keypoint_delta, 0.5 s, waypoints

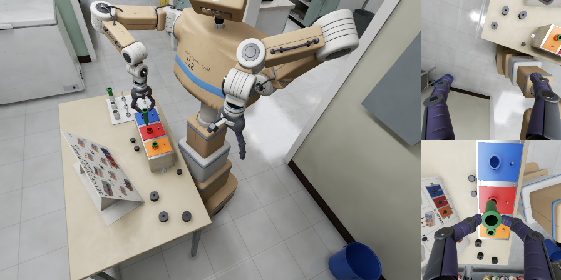R -250 804 815, -1 100 1, 91 0 41, 26, tips 0 -20 145, 0 22 146. L 109 576 461, 0 100 0, -70 0 71, 126, tips 0 75 146, 0 -74 147. Base. Camera 1093, 8 78 63, 100 -10 0

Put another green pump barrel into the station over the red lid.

R510505492514499505488499493t500523489i500466483 L500500500499499501499500501 B500500500
